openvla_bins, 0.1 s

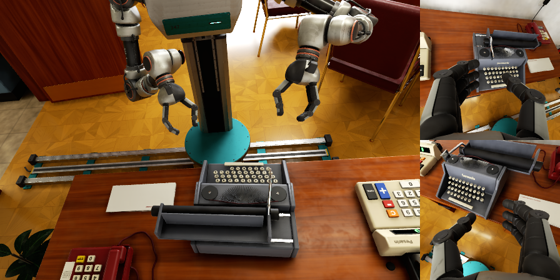R -85 -46 907, 40 92 3, -91 40 -15, 49, tips 0 -35 145, 23 31 146, 0 31 146, -23 31 146. L 231 -76 764, -24 97 10, -96 -25 11, 41, tips 0 32 145, 23 -28 146, 0 -28 146, -23 -28 146. Camera 851, -11 -64 -76

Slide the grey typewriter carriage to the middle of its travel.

137 134 135 136 134 138 99 128 128 128 128 128 128 128 128 128 128 128 128 120 139 129 131 130 122 89 128 128 128 128 128 128 128 128 128 128 128 128
